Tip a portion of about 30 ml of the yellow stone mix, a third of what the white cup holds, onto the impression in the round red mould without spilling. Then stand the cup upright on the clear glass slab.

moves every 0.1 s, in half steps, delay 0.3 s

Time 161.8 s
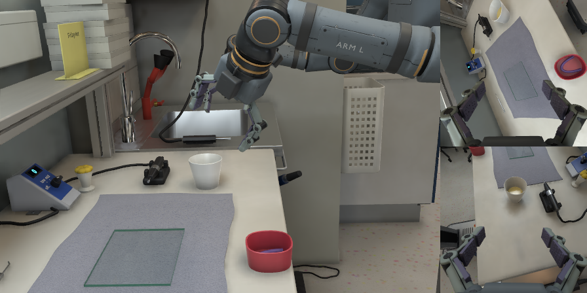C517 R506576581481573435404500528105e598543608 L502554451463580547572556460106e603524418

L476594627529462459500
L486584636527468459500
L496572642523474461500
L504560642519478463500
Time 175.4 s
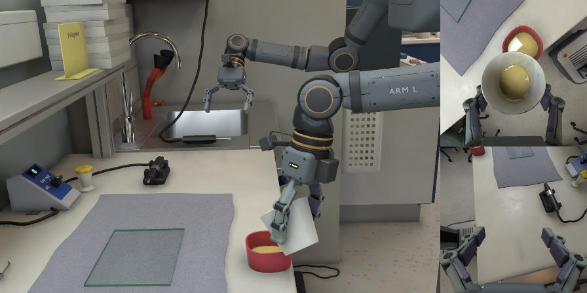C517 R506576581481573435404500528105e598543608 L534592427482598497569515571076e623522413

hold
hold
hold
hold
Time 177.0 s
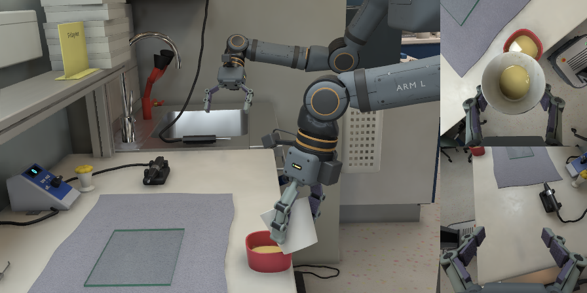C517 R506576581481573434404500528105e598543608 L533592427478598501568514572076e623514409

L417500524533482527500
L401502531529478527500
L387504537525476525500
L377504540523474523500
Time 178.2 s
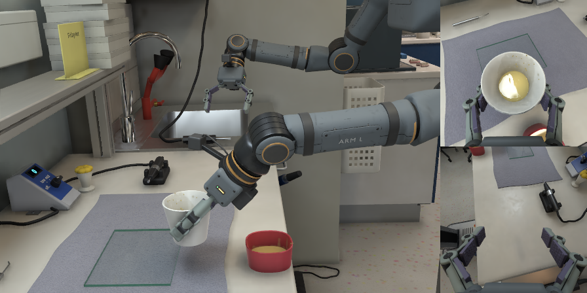C517 R506576581481573435404500528105e598543608 L486593440437573526537499593076e602540436

L449528518498490500500
L468528513498494500500
L486526508
L494520504
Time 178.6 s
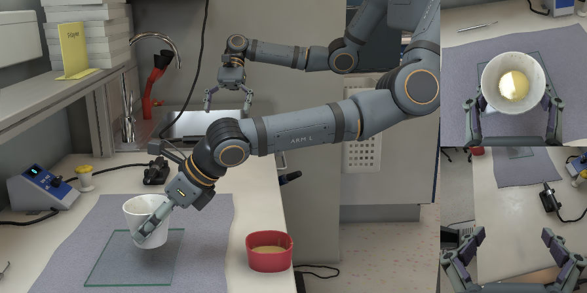C517 R506576581481573435404500528105e598543608 L468597445434573518525499597076e585539449

L500516502
L500510502
L502508502
L502504502
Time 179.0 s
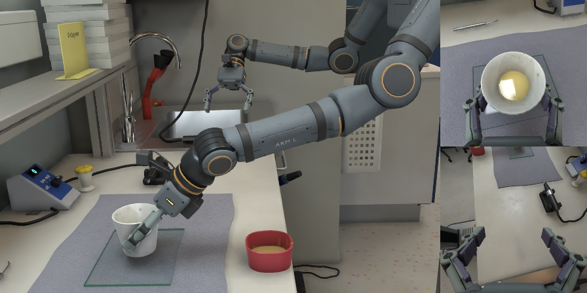C517 R506576581481573435404500528105e598543608 L463602447433573515522500597076e578536453

hold
hold
hold
L504500500500500500529
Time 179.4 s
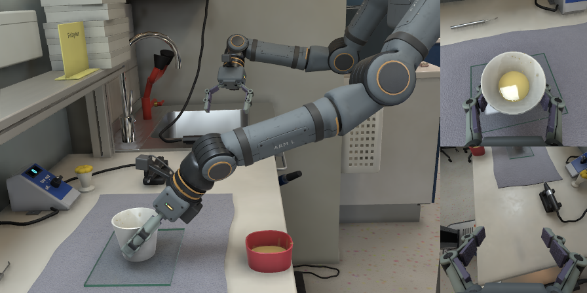C517 R506576581481573434404500528105e598543608 L463604447433573515522500598076e577535454

hold
hold
hold
hold
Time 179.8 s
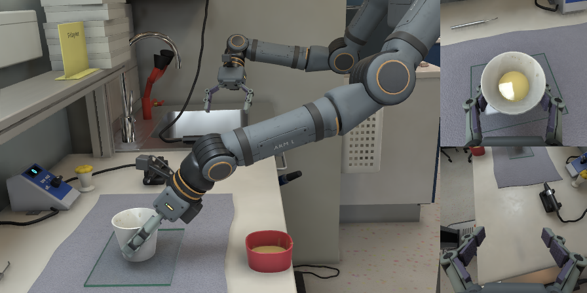C517 R506576581481573434404500528105e598543608 L463604447433573515522500598076e576535454

R504498500
L504494500
L510488498
L518478497
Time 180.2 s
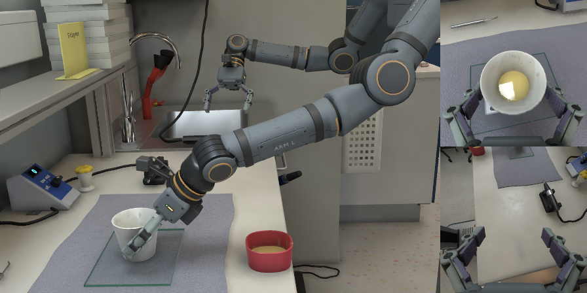C517 R506576581481573434404500528105e598543608 L463604447433573515522500598105e577535454

L536462493
L552444490
L571426484
L581412482
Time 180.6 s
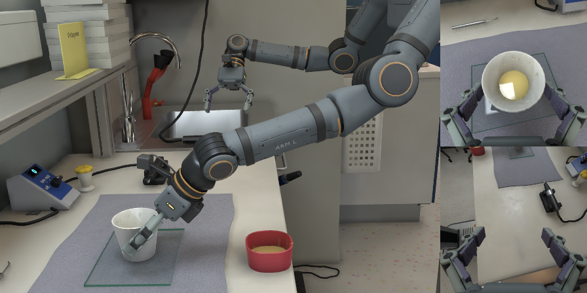C517 R506576581481573434404500528105e598543608 L464603447433573515522500598106e579536454

L581414482
L572424486
L554444492
L536460495
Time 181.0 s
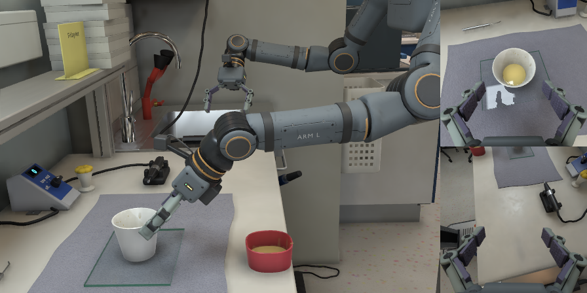C517 R507576581481573434404500528105e598543608 L474592444433573514522501598106e593542446

L520478497
L510488498
hold
hold
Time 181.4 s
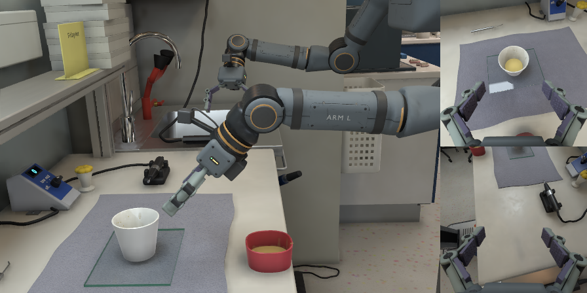C517 R507576581481573434404500528105e598543608 L484582442433573515522501598106e604540436

hold
hold
hold
hold
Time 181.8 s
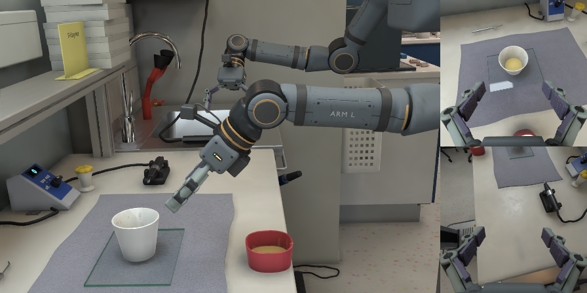C517 R506576581481573434404500528105e598543608 L485580442433573515522500598106e605540435

hold
hold
hold
hold
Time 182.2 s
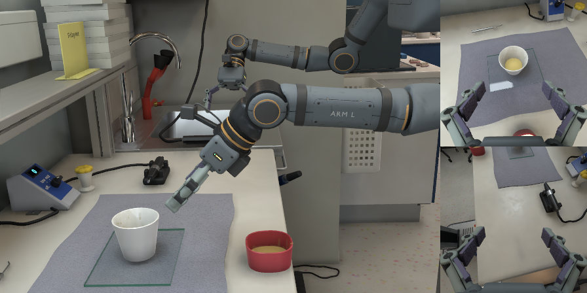C517 R507576581481573434404500528105e598543608 L485580442433573515522500598106e605540435

hold
hold
hold
hold
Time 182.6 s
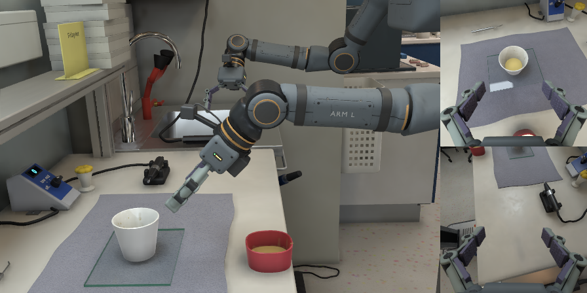C517 R507576581481573434404500528105e598543608 L485580442433573515522500598106e605540435

hold
hold
hold
hold
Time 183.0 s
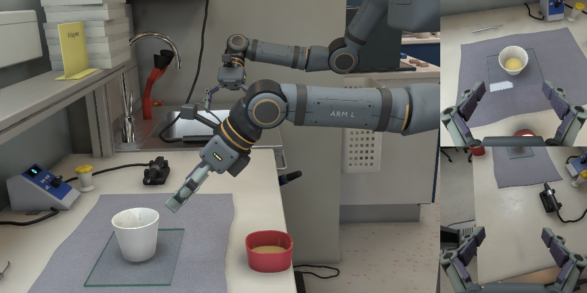C517 R507576581481573434404500528105e598543608 L485580442433573515522500598106e605540435

done
